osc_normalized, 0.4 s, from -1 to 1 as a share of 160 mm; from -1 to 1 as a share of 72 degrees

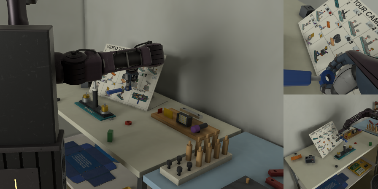R 543 -392 122, 1 5 -100, 98 -17 0, 28, tips 13 19 104, 20 59 106, 6 59 105, -8 36 47, -19 35 43. Base. Camera -971 -242 636, 93 -14 -34, -13 -99 3

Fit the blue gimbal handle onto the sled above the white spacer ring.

[-0.003, 0.158, 0.208, 0.005, -0.003, 0.066, 0.69, 0.000, 0.000, 0.000, 0.000, 0.000, 0.000, 0.000, 0.000, 0.000, 0.000, 0.000, 0.000, 0.000, 0.000, 0.000, 0.000, 0.000, 0.000]
